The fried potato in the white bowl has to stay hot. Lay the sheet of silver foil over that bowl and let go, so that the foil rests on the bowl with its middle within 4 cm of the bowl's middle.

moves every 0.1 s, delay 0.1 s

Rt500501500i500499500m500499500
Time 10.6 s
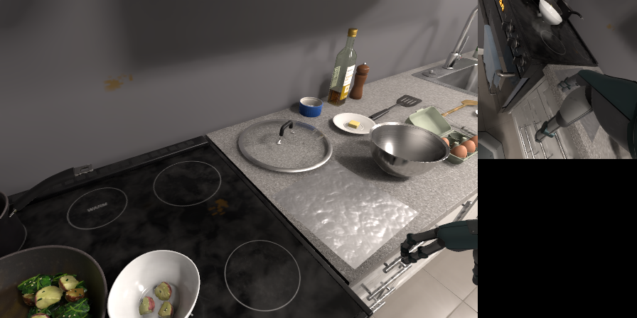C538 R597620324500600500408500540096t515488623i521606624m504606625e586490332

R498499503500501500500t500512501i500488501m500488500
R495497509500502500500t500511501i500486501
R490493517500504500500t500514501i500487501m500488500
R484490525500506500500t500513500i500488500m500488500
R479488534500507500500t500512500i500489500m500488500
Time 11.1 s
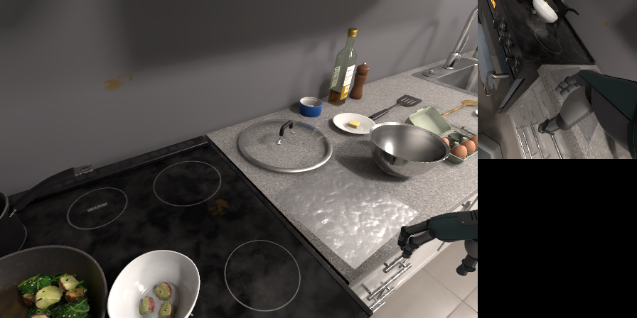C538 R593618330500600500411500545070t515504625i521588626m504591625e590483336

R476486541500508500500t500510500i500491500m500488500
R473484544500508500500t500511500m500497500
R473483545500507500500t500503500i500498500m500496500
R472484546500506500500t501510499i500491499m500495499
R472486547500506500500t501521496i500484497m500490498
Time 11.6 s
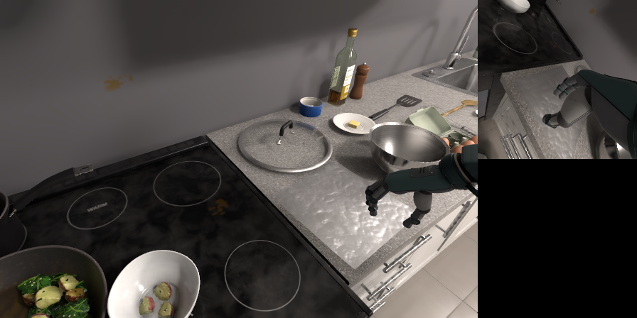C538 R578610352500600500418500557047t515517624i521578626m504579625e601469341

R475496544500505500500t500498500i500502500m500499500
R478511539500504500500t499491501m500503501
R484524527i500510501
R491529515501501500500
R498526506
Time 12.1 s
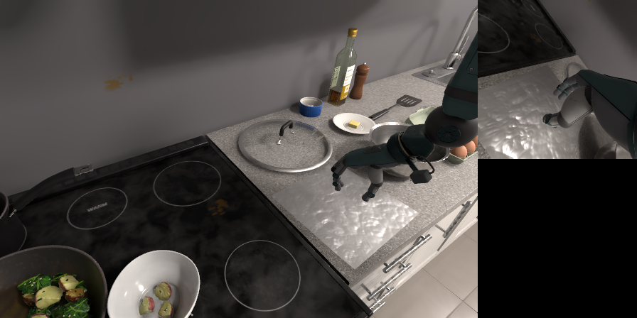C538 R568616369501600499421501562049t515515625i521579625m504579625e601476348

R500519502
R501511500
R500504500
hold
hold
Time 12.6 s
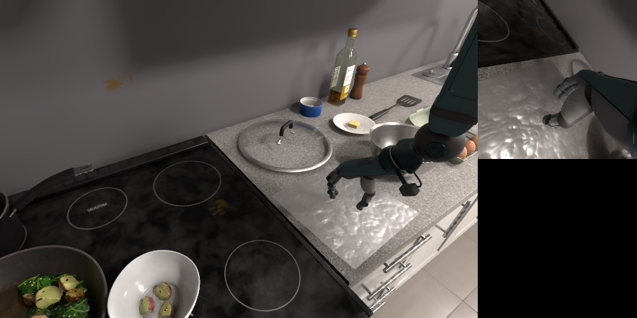C538 R568622370501600500421501562049t515515625i521579625m504579625e600481349

hold
R500501501500501500500
R500502503
R501503505500501500500
R501503505500501500500
R500503505500501500500
R500503505500501500500
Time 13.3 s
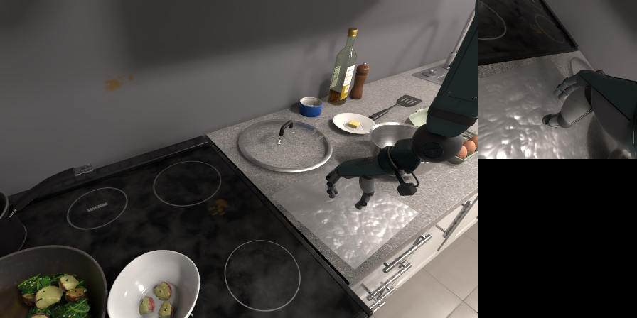C538 R568623372500600500422501563049t515515625i521579625m504579625e600483351

R500503505500501500500
R501503505500501500500
R500504503
R500505501
R500506500
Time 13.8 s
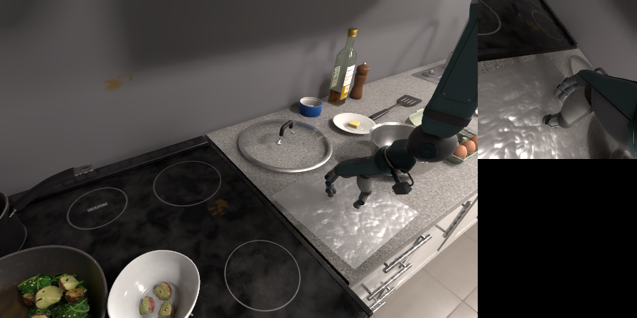C538 R568625374501600499423501564049t515515625i521579625m504579625e600485352

R500506500
R500506500
R500506500
R500505500
R501506500
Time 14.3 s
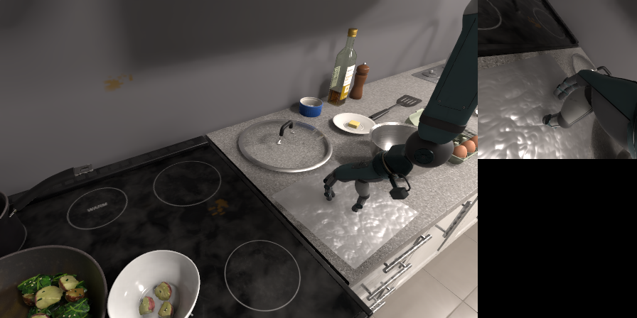C538 R568628374500600500423500564049t515515625i521579625m504578625e599488352

R500500500
hold
Rm500501500
hold
hold
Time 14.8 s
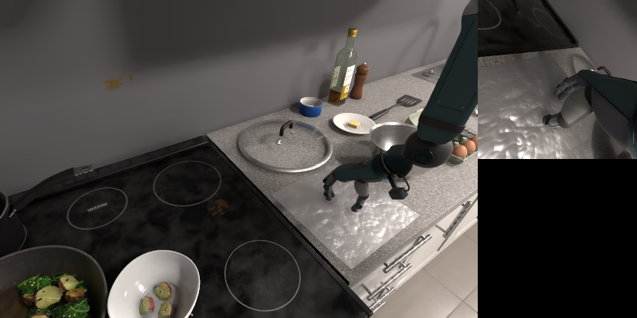C538 R568628374500600500423500564050t515514625i521579625m504579625e599488352

hold
R500501500
R501502500
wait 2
R500502500t500505500i500495501m500496501
Ri500495500
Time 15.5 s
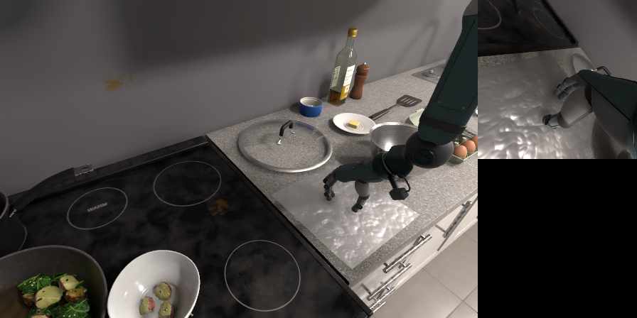C538 R568628374500600500423500564050t515514625i521579625m504579625e599488352

Rt500505500i500495500m500495500
R501502499t500505500i500494500m500494500
Ri500495500m500495500
Rt500505500i500494500m500495500
Rt500505500i500494500m500495500
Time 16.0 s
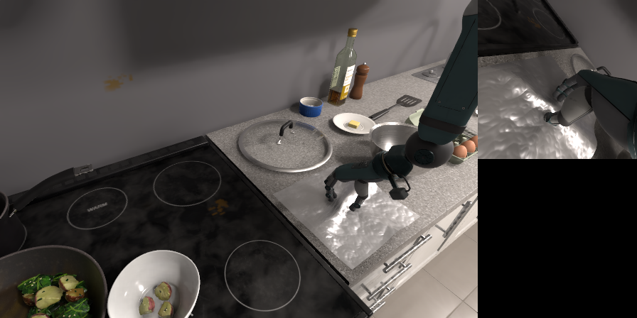C538 R568628374500600500423500564036t515521625i521573626m504571625e599488352

Rt500505500i500494500m500495500
Rt500505500i500494500m500495500
Rt500506500i500493500m500495500
Rt500506500i500493500m500495500
Rt500506500i500493500m500495500
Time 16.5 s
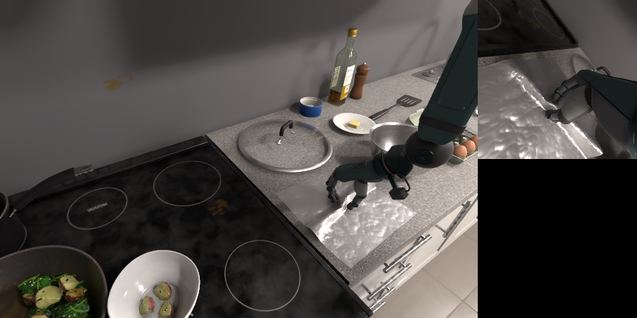C538 R567628374500600500423500564021t515528625i521565626m504564625e599488352

R501501500t500506500i500493500m500495500
Rt500506500i500492500m500495500
R501502500t500506499i500492499m500495499
Rt500506500i500492499m500494500
Rt500506500i500493499m500495500
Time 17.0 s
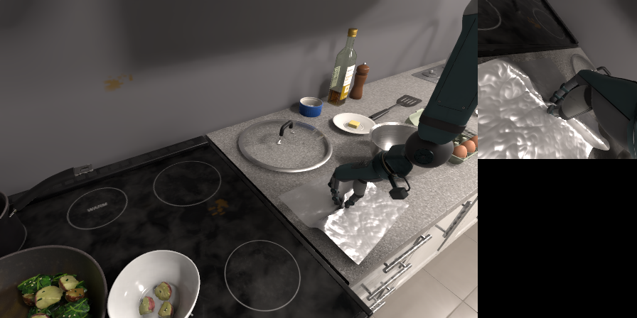C538 R568628374500600500423500564004t515536625i521554626m504556625e599488352

Rt500505500i500494499m500495500
Rt500507499i500495498m500494499
Rt500503499
Rt500507498m500499499
R501501500t501513496i499492497m500497498
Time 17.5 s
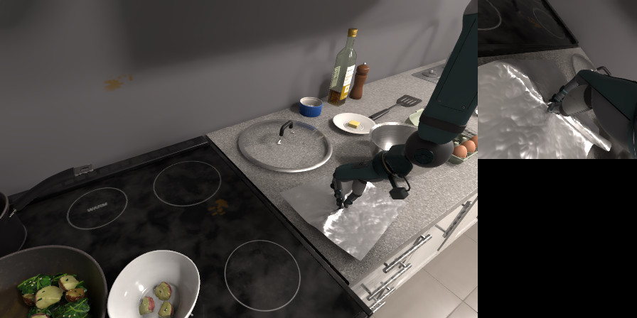C538 R568628374500600500423501564000t515538626i522550625m504550626e599487352

Rt502518494i498490496m500496497
Rt502519494i498489496m500495498
R500501500
hold
hold
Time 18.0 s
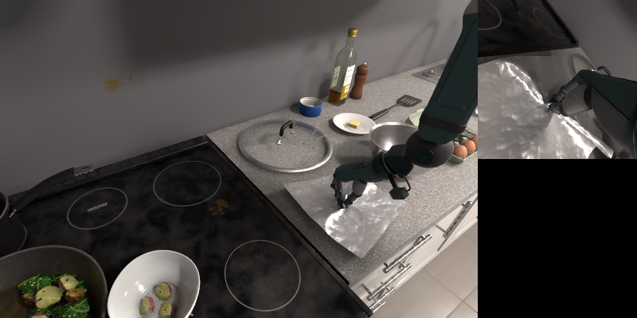C538 R568628374501600499423501564000t514539625i522549625m504550625e599487352

hold
hold
R499495500
R499489500
R499480499
R498471498
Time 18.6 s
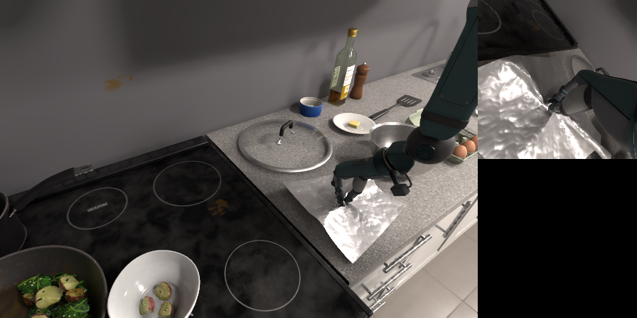C538 R567623373500600499423501564000t514539625i522549625m504550625e600483351

R495462497500499500500
R493456496500498500500
R488452493500497500500
R484451490500496500500
R481455487500495500500
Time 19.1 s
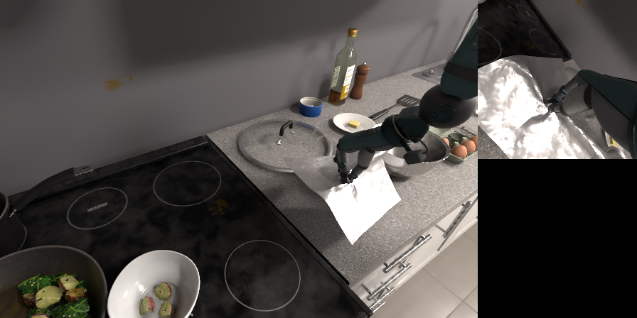C538 R562600370500600500420500561000t514539625i522549625m504550625e607462342

R481462487500495500500
R484473489500496500500
R488483493500497500500
R493491496
hold
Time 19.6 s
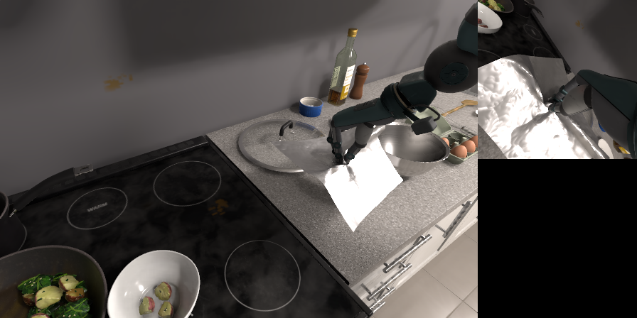C538 R555587366500600500417500555000t514539625i522549625m504550625e611453334

hold
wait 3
R494500497500498500500
R488499492500497500500
R479499486500495500500
R470499481500493500500
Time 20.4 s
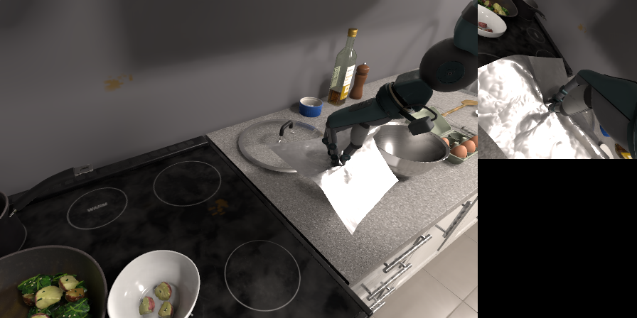C538 R550586363500600500414500552000t514539625i522549625m504550625e609454332

R462499476500491501500
R456498472500490501500
R453497470500490501500
R453497469500491501500
R453497469500491501500
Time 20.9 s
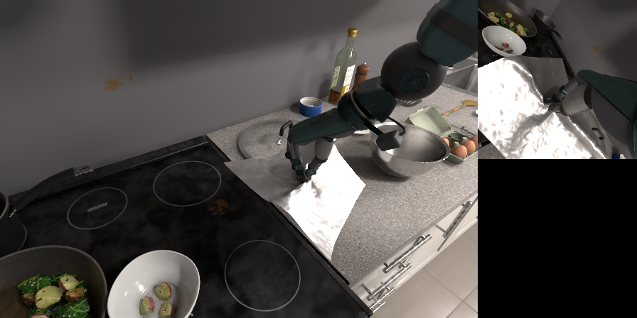C538 R528585348499600500407499536000t514539625i522549625m504550625e600459324

R453498469500491501500
R453498469500492501500
R453497469500492501500
R454497469500493501500
R454498469500493501500
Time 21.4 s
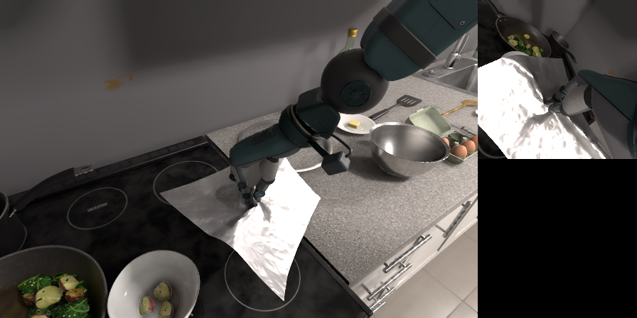C538 R503584332499600501402499522000t514539625i522549625m504550625e591468316

R454498469500494501500
R454498469500494501500
R455498470500494501500
R456499472500495501500
R460504474500496502500
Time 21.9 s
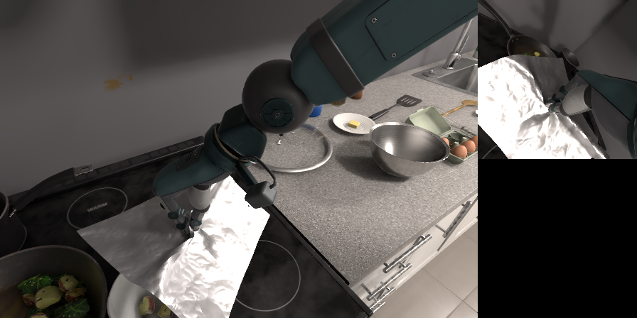C538 R479583316498600500401498511000t514539625i522549625m504550625e582483309

R465511478500496502500
R475522485
R486530491500499501500
R494532496
R498530499
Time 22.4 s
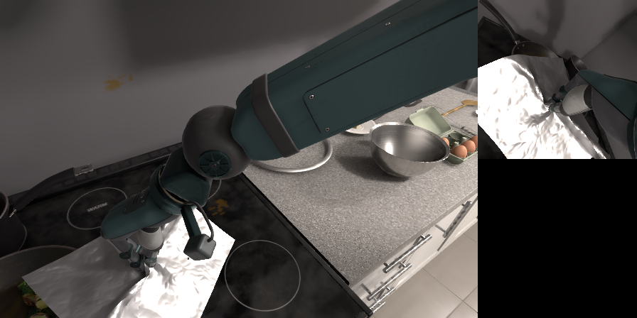C538 R467595309497600500400497507000t514539625i522549625m504550625e577505305

R499527500
R499524500
R500520500
R500516500
R500512501
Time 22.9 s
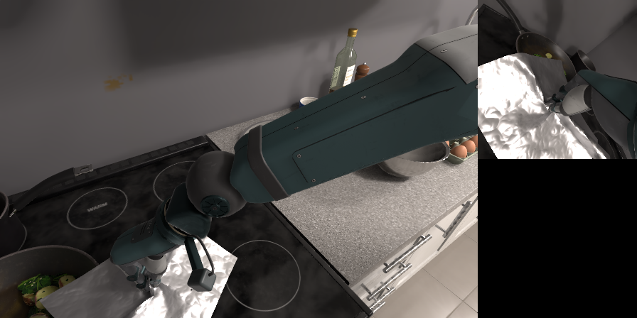C538 R466607309497600500400497507000t514539625i522549625m504550625e577518305

R500509501
R500505500
hold
R500499500
hold
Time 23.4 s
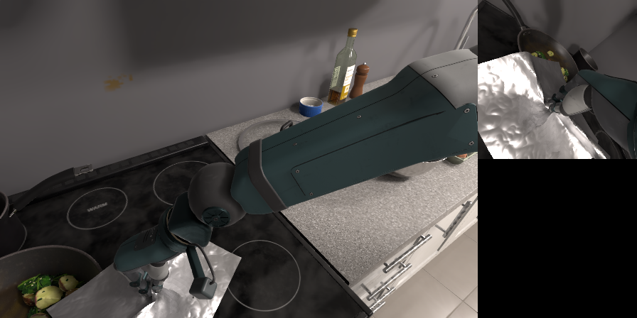C538 R466610309497600500400497507000t514539625i522549625m504550625e577521305

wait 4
Rt503515494i498491496m501497498
Rt502507497i499499499m501503499
Rt502497499i500509501m500509500
Rt502493499i500512500m500510500
Rt502491500i500511500m500509501
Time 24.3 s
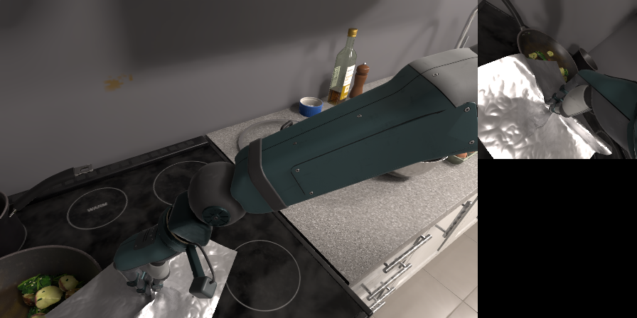C538 R466610309497600500400497507000t514539624i521554626m504555625e577521305

Rt500494500i500506499m500504500
Ri500502500
hold
Ri500499500
Ri500499500
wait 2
R500494500t500488500i500513500m500513500
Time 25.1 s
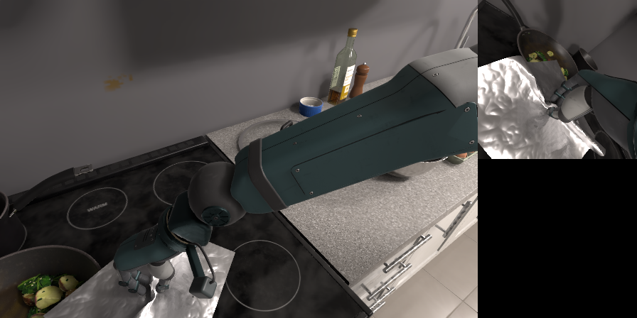C538 R466610309497600500400497507014t515532624i521561625m504561625e577521305

R501486500t500476500i500525500m500520500
R503475500t500468500i500533500m500532500
R505466500i500523500
R513459499
R523457498
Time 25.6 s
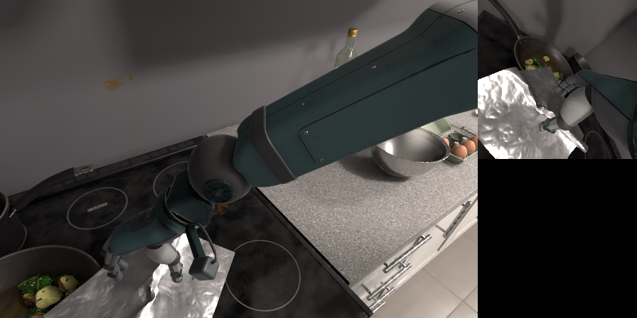C538 R469596309496600500400496507080t515499624i521595626m504594625e577502305

R531460498
R536467497
R533475498
R527482498500499499500
R519488498
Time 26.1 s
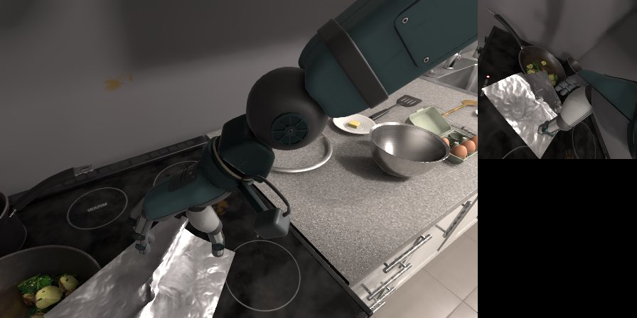C538 R485579308496600500400496506083t515498624i521595626m504595625e586474305

R513491499
R507495500500500499500
hold
hold
hold
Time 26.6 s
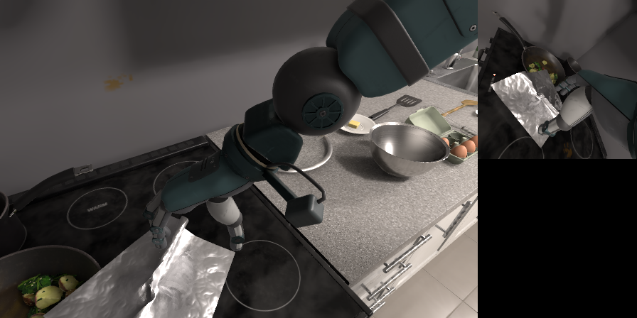C538 R489577308497600501400497506083t515498624i521595626m504595625e588470305

hold
hold
hold
hold
hold
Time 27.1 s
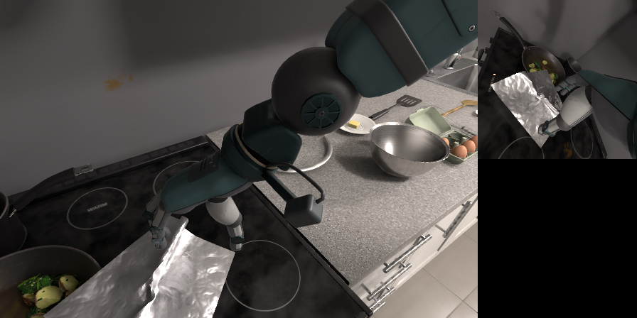C538 R489577307497600500400497506083t515498624i521595626m504595625e588470305

hold
hold
hold
hold
hold
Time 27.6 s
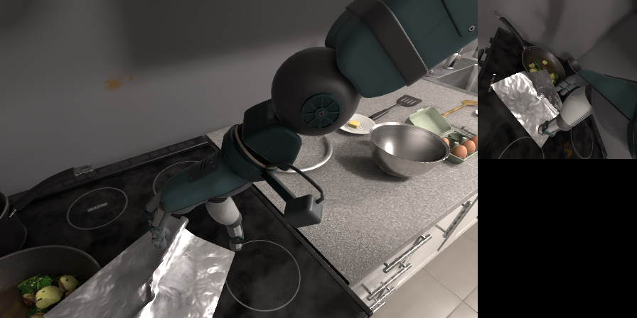C538 R489577307497600500400497506083t515498624i521595626m504595625e588470305

done
